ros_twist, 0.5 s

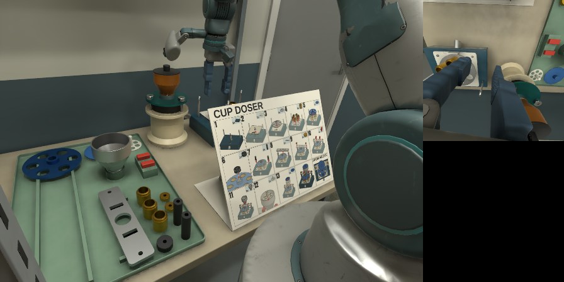R 634 -147 226, 7 -1 -100, 26 97 1, 44. Base. Camera 1 275 483, 70 -50 -50, -54 -84 8

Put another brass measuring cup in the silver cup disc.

twist: {linear: {x: -0.144, y: 0.223, z: -0.038}, angular: {x: 0.00, y: 0.03, z: -0.13}}
gripper: {position: 0.044}
cmd_vel: {linear: {x: 0.000, y: 0.000}, angular: {z: 0.000}}
